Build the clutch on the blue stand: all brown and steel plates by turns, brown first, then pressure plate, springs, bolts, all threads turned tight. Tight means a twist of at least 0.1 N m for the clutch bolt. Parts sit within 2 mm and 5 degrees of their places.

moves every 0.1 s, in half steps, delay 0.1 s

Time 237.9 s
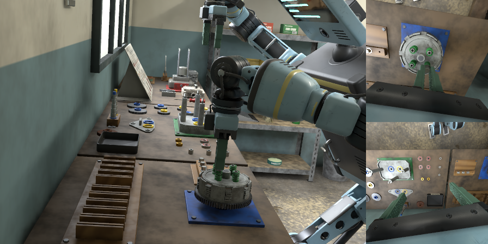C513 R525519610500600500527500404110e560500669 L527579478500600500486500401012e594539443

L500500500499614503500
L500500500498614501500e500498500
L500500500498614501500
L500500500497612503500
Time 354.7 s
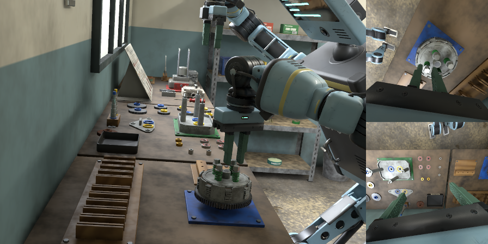C513 R525519610500600500527500404110e560499670 L536579488500600501413501451024e596538442

L500500500500388500500e502494499
L500500500499388498500
L500500500501388497500
L500500500502388499500
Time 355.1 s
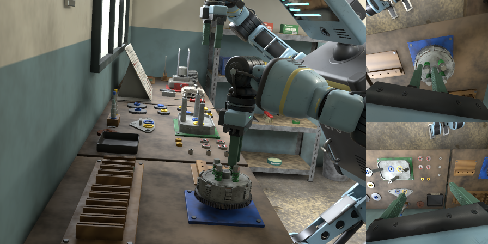C513 R525519610500600500527500404110e560499670 L536579488500600500467500406024e596538442

L500500500502390499500e500494500
L500500500502390499500
L500500500501388497500
L500500500501388497500
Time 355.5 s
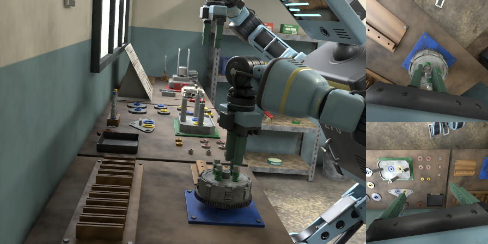C513 R525519610500600500527500404110e560499670 L536579488500600500555500417024e596537442

L500500500502388499500e500494500
L500500500502388499500
L500500500501388497500
L500502500501396497476
